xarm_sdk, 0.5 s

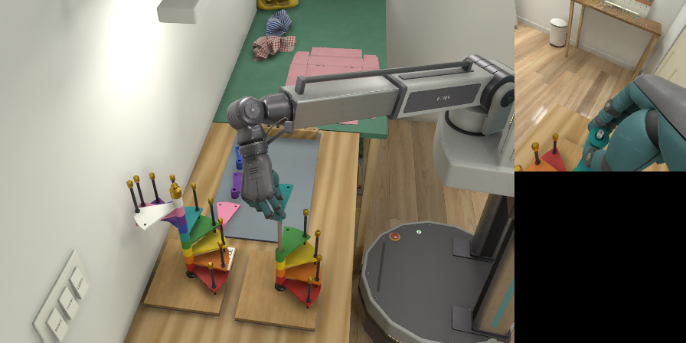R 495 603 1124, -36 -5 -93, -12 99 0, 15, tips 15 29 122, 23 59 122, 6 60 123, -8 28 64, -17 31 56. Base. Camera 290 1380 1966, 23 -71 -67, -96 -27 -4
arm.set_servo_cartesian([495.0, 602.9, 1123.9, 180.0, -21.5, -172.9])
arm.set_gripper_position(139)
arm.move_thumb(14.7, 29.3, 121.9)
arm.move_index(22.9, 58.7, 122.1)
arm.move_middle(6.5, 60.5, 123.2)
arm.move_ring(-7.8, 28.3, 64.4)
arm.move_little(-16.7, 31.2, 56.3)
base.move(0.0, 0.0, 0.0)

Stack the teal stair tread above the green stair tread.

arm.set_servo_cartesian([495.4, 603.3, 1021.0, 180.0, -21.4, -172.9])
arm.set_gripper_position(6)
arm.move_thumb(14.4, 45.3, 116.9)
arm.move_index(22.2, 55.6, 121.2)
arm.move_middle(5.9, 48.9, 118.5)
arm.move_ring(-8.0, 28.2, 63.2)
arm.move_little(-16.2, 30.7, 57.6)
base.move(0.1, -0.2, 0.0)
